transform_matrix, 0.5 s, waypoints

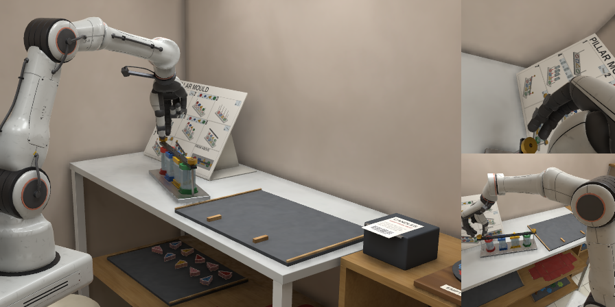R 703 63 942, 0 -2 -100, 86 52 0, 34, tips 21 39 176, 33 94 178, 9 94 178, -14 57 93, -30 55 85. Base. Camera -880 -1125 1350, 84 49 -24, 51 -86 0
matrix: -0.516 0.856 0.004 0.703 0.856 0.516 -0.015 0.063 -0.015 -0.004 -1.000 0.942; gripper: 0.034; thumb: 0.021 0.039 0.176; index: 0.033 0.094 0.178; middle: 0.009 0.094 0.178; ring: -0.014 0.057 0.093; little: -0.030 0.055 0.085
base: 0.000 0.000 0.000

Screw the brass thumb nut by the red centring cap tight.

matrix: -0.950 0.312 0.000 0.704 0.312 0.950 0.001 0.062 0.001 0.001 -1.000 0.938
